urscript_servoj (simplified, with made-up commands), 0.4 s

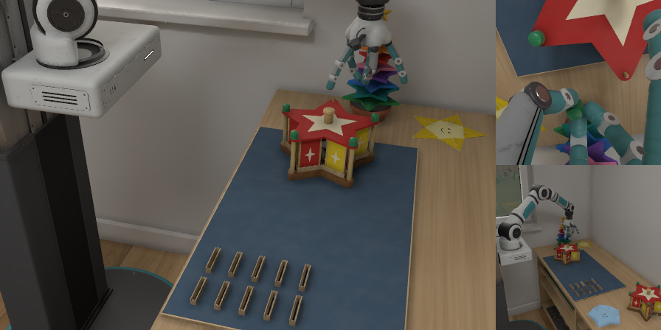R joints -30 49 73 0 57 -84, 629 334 958, 1 0 -100, -41 91 0, 12, tips 0 -13 146, 91 -29 145, 8 10 146, -9 13 147, -89 -29 146. Torso joints 725. Base. Camera 691 -1012 1561, -21 81 -54, 97 25 0
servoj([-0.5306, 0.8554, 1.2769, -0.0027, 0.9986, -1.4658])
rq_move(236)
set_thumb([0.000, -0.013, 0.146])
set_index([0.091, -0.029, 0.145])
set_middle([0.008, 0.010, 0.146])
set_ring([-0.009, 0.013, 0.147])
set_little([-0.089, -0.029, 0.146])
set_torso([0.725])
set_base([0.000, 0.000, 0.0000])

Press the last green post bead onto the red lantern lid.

servoj([-0.5920, 0.7692, 1.5001, 0.0007, 0.8664, -1.1178])
rq_move(255)
set_thumb([0.000, -0.006, 0.142])
set_middle([0.005, 0.009, 0.144])
set_ring([-0.005, 0.005, 0.142])
set_little([-0.090, -0.029, 0.145])
